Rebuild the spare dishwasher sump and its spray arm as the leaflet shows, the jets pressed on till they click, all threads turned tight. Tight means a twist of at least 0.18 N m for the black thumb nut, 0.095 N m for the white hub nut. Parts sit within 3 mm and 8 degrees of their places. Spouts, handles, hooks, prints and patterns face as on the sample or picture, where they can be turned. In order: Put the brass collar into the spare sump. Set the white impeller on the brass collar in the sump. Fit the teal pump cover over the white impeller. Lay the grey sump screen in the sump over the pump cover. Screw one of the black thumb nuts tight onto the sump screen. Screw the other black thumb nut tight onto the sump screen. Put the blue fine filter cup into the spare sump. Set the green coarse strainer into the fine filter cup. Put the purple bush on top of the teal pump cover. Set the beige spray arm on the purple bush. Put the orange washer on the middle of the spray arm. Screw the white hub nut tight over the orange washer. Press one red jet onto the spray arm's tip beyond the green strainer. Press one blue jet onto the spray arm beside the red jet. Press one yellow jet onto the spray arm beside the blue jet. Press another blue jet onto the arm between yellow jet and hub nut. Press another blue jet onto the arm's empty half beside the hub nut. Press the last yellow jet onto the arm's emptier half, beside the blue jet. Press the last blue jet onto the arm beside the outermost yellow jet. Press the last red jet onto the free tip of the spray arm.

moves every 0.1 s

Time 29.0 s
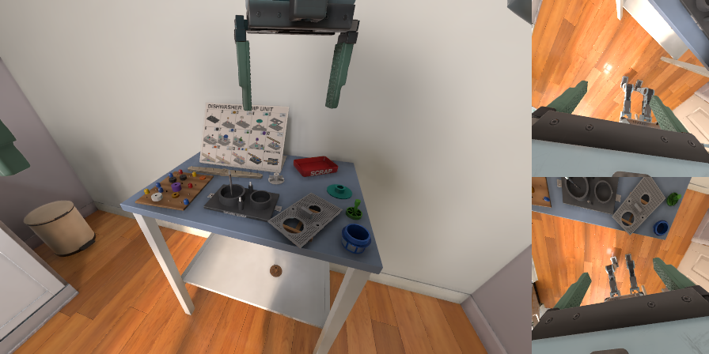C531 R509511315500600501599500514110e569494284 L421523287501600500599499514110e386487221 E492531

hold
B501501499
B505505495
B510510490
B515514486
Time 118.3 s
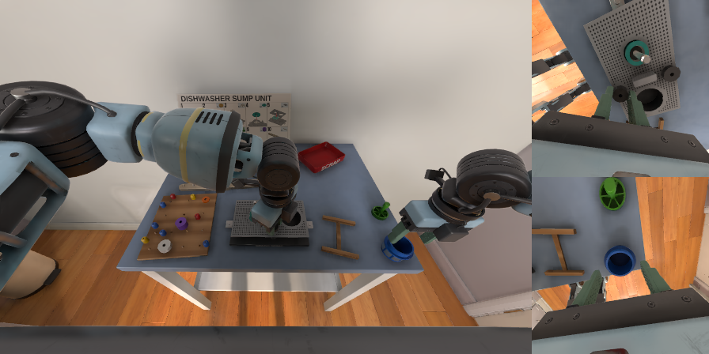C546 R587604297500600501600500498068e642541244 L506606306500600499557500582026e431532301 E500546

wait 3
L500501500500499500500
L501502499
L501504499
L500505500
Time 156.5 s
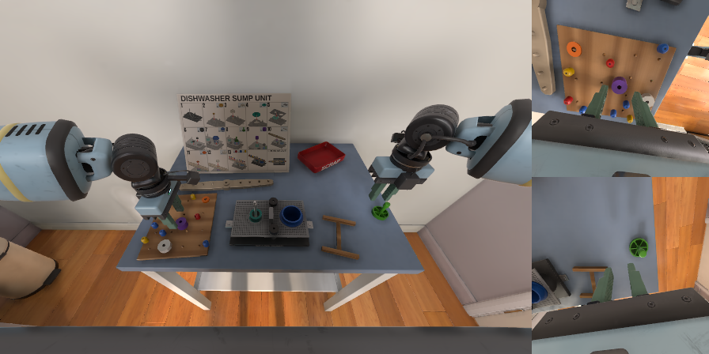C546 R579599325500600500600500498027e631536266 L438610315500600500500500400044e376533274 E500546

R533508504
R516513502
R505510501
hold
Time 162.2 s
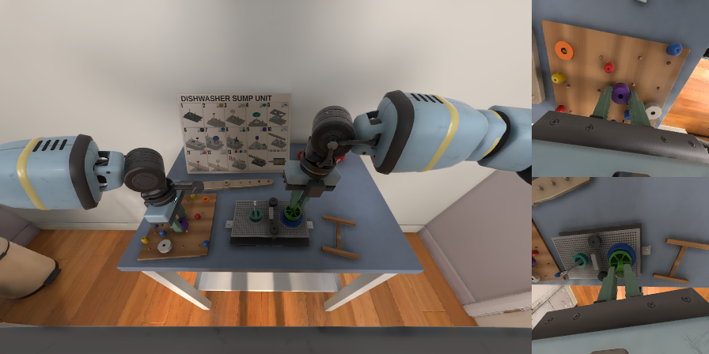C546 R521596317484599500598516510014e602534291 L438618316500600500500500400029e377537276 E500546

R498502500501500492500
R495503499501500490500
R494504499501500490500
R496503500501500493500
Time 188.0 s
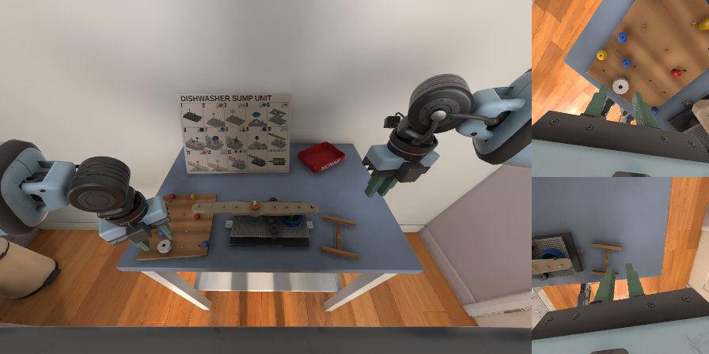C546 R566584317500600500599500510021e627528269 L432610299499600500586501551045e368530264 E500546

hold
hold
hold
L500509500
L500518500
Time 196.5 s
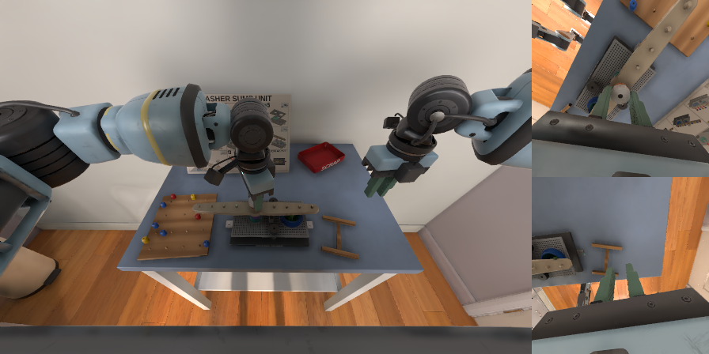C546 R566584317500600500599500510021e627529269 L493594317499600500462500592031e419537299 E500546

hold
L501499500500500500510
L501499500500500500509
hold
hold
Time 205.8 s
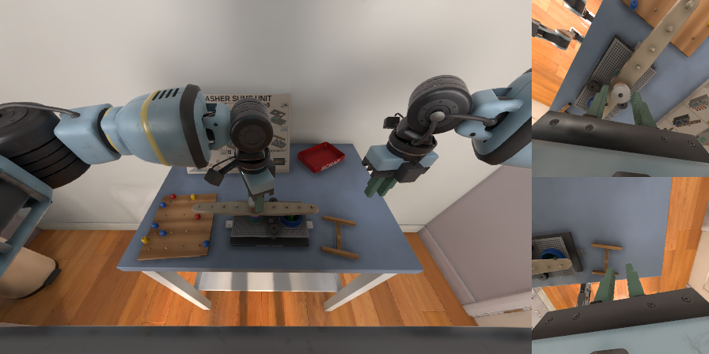C546 R566584317500600500599500510021e627529269 L493594317500600500457500590041e419537299 E500546

L500500500500454500500
L500500500500449500500e499496499
L500500500500448500500
L500500500500449500500
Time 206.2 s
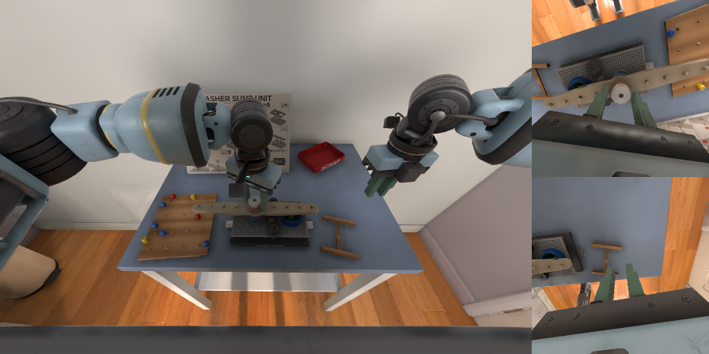C546 R566584317500600501599500510021e627529269 L493594318500600499408500539041e419536299 E500546

L500501500500449500500e500497500
L500500500501448500500
L500499500501449500500
L500499500500449500500e499495499
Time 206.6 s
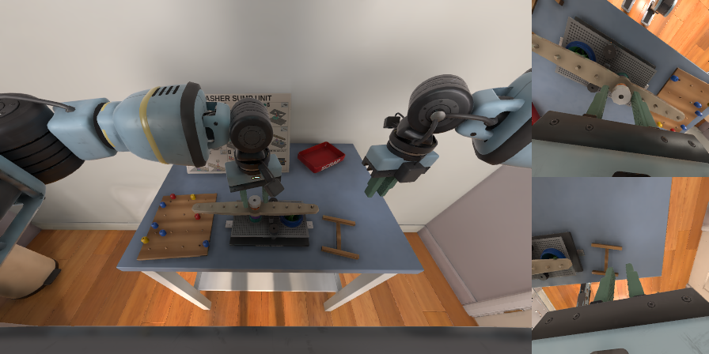C546 R566584317500600500599500510021e627529269 L493594317500600500407500464041e419535299 E500546

L500500500500449500500
L500500500500449500500
L500501500500449500500e498496499
L500500500500448499500
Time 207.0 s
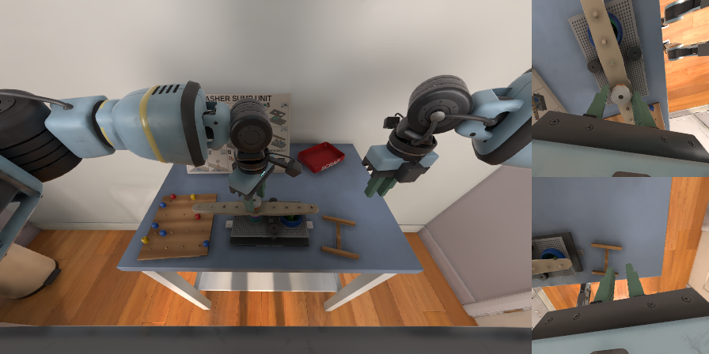C546 R566584317500600500599500510021e627529269 L493594318500600500458500409041e419533299 E500546

L500500500500448500500
L500500500500449500500e500494499
L500500500500449500500
L500500499500449500500
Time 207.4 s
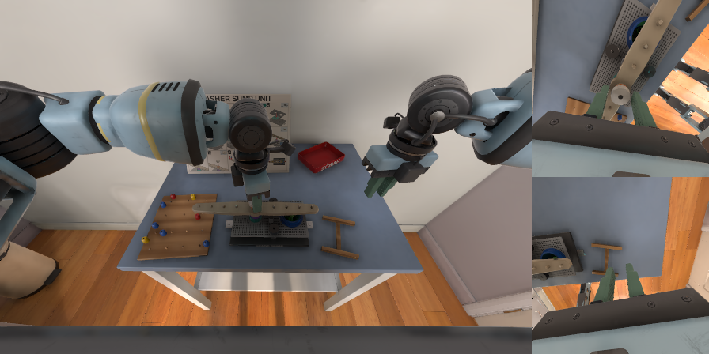C546 R566584317500600500599500510021e627529269 L493594318500600500524500403041e419531299 E500546

L500500500500449500500e500494499
L500500500501449500500
L500500500500448500500
L500500499500448499500e501494499
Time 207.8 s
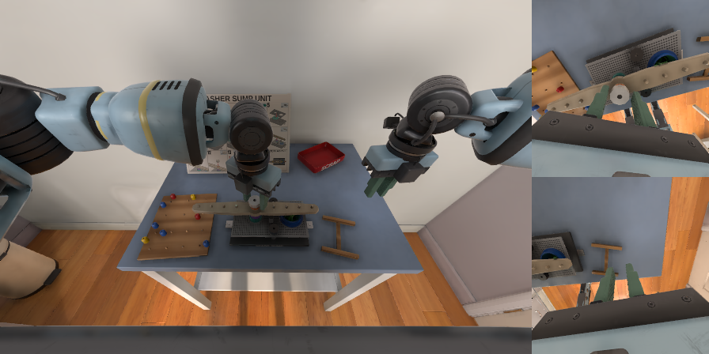C546 R566584317500600500599500510021e627529269 L493594318500600500589500455041e419529299 E500546

L500500500500449500500
L500500500500449500500
L499500500500449500500e502493499
L499500500500449500500
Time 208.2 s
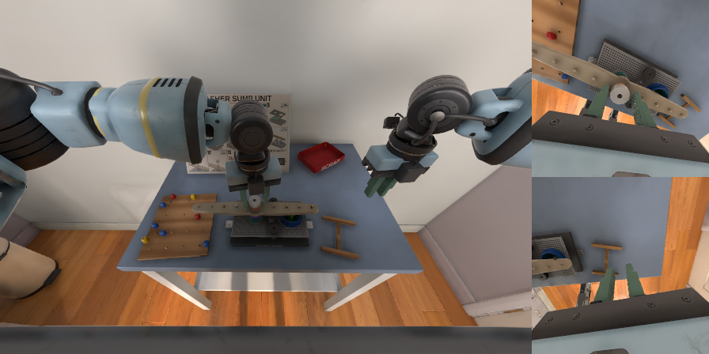C546 R566584317500600500599500510021e627529269 L493594317500600500596500529041e420526298 E500546

L500500500501448500500
L501499500501448500500e503490498
L500500500500449500500
L500500500500449500500
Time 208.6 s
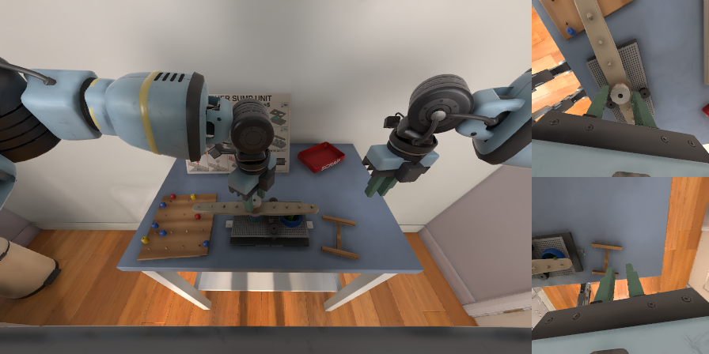C546 R566584317500600501599500510021e627529269 L493594318499600500548500588041e421523297 E500546

L500501500500460500500
L500500500500481500500
L500500500500495500500
Le500496499
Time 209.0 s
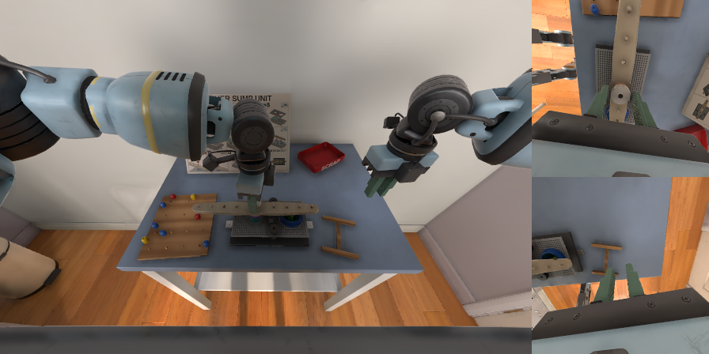C546 R566584317500600500599500510021e627529269 L493594317499600500514500599041e421522297 E500546

L500500500500500500486
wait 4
L500500500500500500495
hold
hold
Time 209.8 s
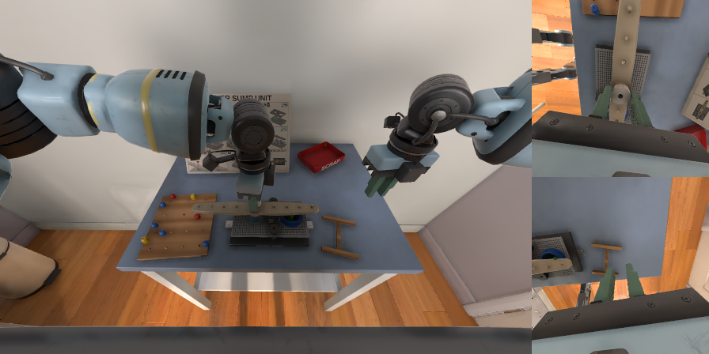C546 R566584317500600500599500510021e627528269 L493594317499600500513500599031e422521297 E500546

L500500500500522500500
L500500500500543500500
L500499500500551499500e497506501
L500499500500551499500
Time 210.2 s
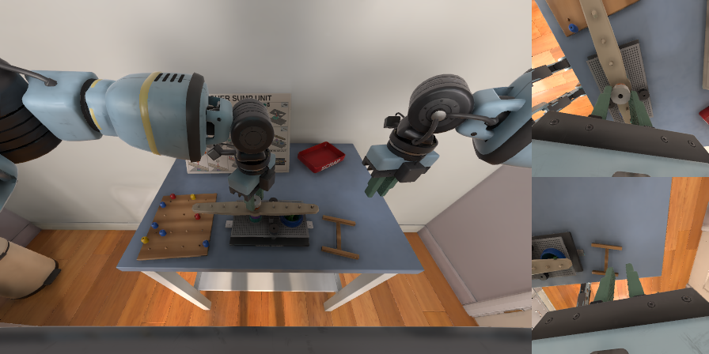C546 R566584317500600500599500510021e627529269 L493594317499600500560500580031e421523297 E500546

L500499500500551500500
L500499500500551500500e498506501
L500499501500551500500
L501499501500551500500
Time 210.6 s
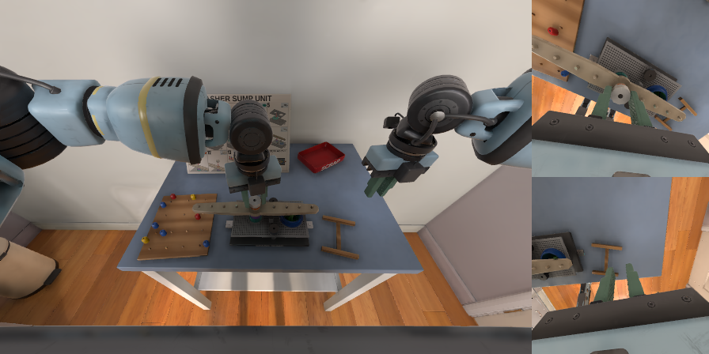C546 R566584317500600501599500510021e627529269 L493595317500600501597500526031e420527298 E500546

L501499501500551500500e499505501
L501499501500552500500
L501499501500552500500
L501499501500551500500e501504501
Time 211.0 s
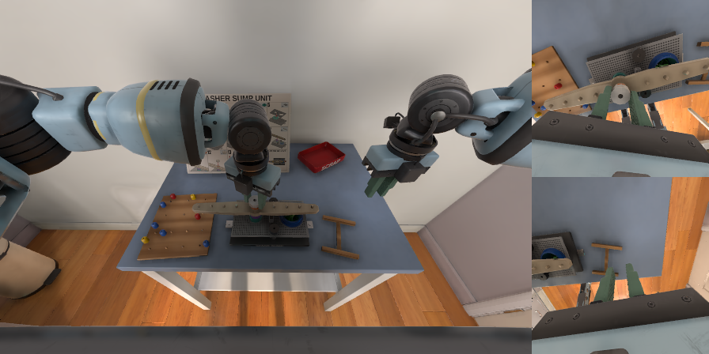C546 R566584317500600500599500510021e627529269 L493594317501600501582500443031e418530298 E500546

L501499501500551501500
L501499500500551501500
L502499500500551500500e502504501
L502499500500552500500
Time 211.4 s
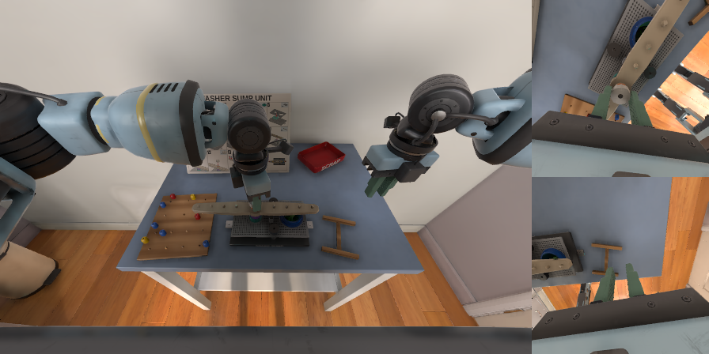C546 R566584317500600500599500510021e627529269 L493594317501600500520500402031e418532299 E500546

L502498500500552500500
L502498500500551500500e502503501
L502498500500551500500
L502498500500552500500e503502501
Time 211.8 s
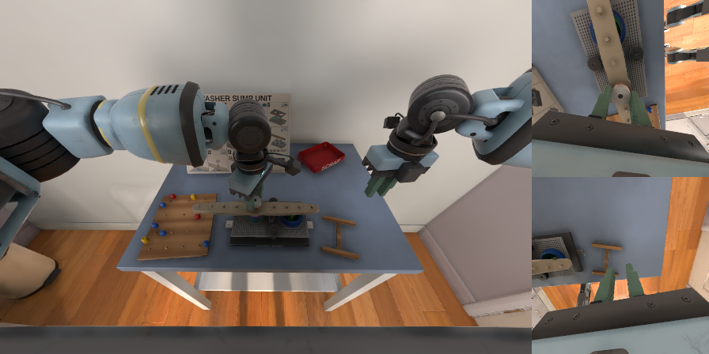C546 R566584317500600500599500510021e627529269 L493594317500600499447500415031e418534299 E500546

L502498500500552500500
L502498500500551500500
L502498500500551500500e501500500
L501498500500551501500
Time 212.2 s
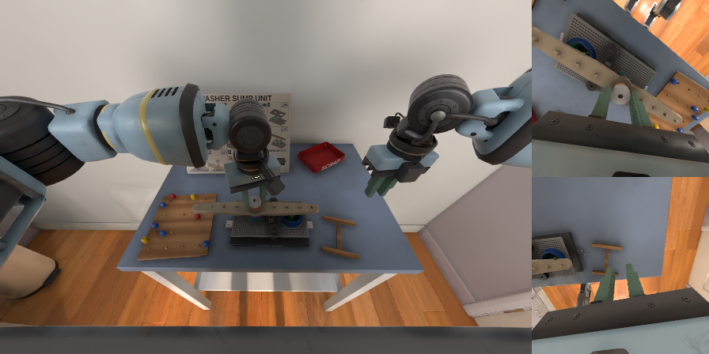C546 R566584317500600500599500510021e627528269 L493595318500600499406500467031e418535299 E500546

L501498500500551501500
L501498500500552500500
L501498500500552500500e502501501
L501498500500551501500
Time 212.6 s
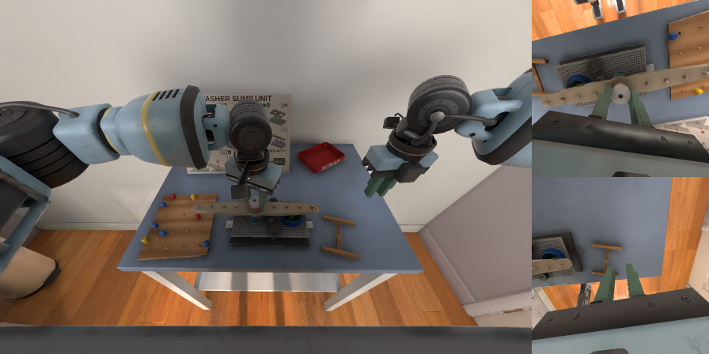C546 R566584317500600500599500510021e627529269 L493595317500600499414500551031e418537299 E500546

L501498500500551501500
L501498500500548500500e501499500
L501498500501530500500
L501498500501511500500
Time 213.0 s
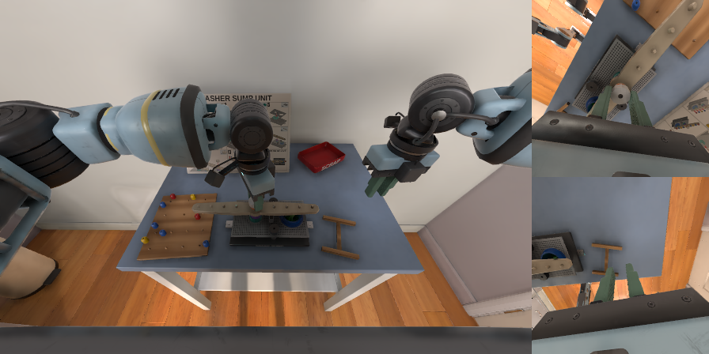C546 R566584317500600501599500510021e627528269 L493594317500600500461500592031e419537299 E500546

hold
hold
L501498500500500500510
L501498500500500500509
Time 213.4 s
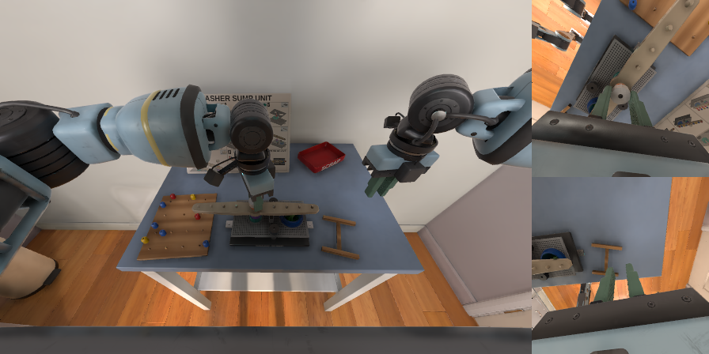C546 R566584317500600500599500510021e627528269 L493594317500600499462500593033e419537299 E500546

hold
hold
hold
L499501500
L499501500500496500500
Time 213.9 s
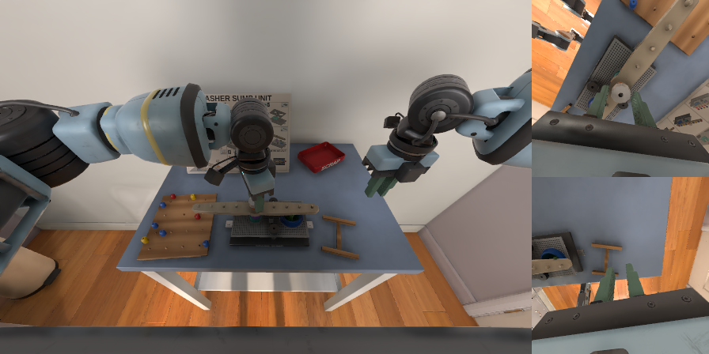C546 R566584317500600500599500510021e627529269 L493594317500600500462500593040e419537299 E500546

L500501500500478500500
L500500500500459500500
L500500500500449500500e501497500
L500500500500447500500
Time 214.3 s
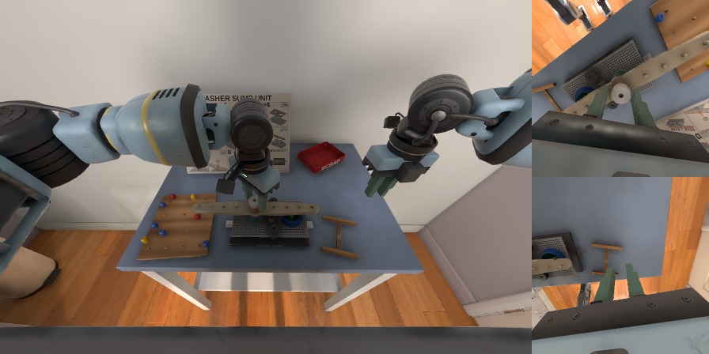C546 R566584317500600500599500510021e627528269 L493594317500600499422500562040e419537299 E500546

L500500500500448500500
L500500500500448500500e499495499
L500500500500447500500
L500500500501447500500
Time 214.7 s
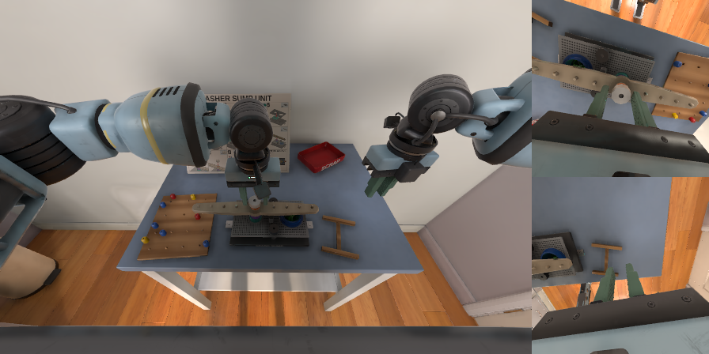C546 R566584317500600501599500510021e627528269 L493594318500600499400500498040e419535299 E500546

L500501500500448500500e501497500
L500499500500448500500
L500499500500447500500
L500500499500447500500e499495499
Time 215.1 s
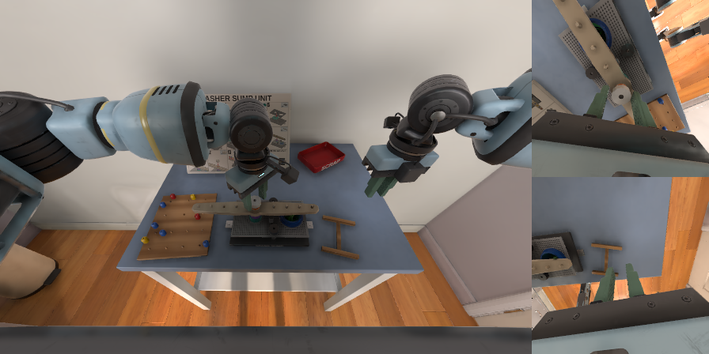C546 R566584317500600500599500510021e627529269 L493594318500600499430500428040e419534299 E500546

L499501500500448500500
L500500500500448500500
L500500500500447500500e500493499
L500499500500448500500
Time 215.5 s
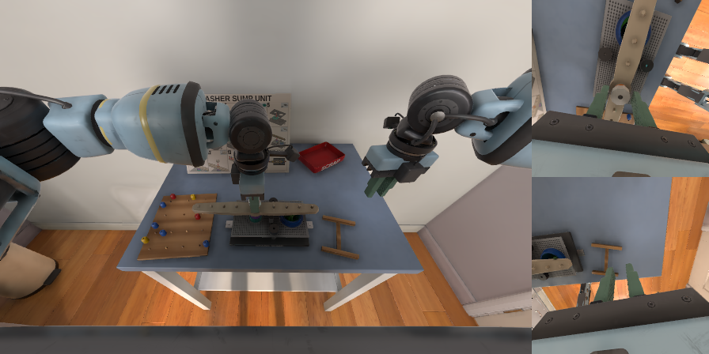C546 R566584317500600500599500510021e627529269 L493595318500600500512500401040e419532299 E500546

L500500500500448500500
L500500500501447500500e500494499
L500500500501447500500
L500500500500448500500
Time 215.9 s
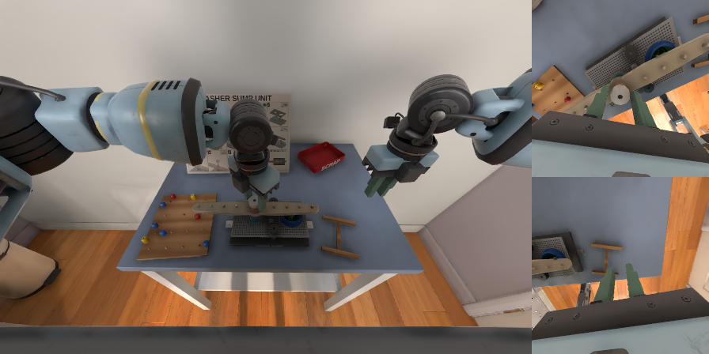C546 R566584317500600500599500510021e627529269 L493594318500600501572500431040e419529298 E500546

L500500500500448499500e501494499
L500500500500447499500
L500500499500447500500
L500500500500448500500e502493499
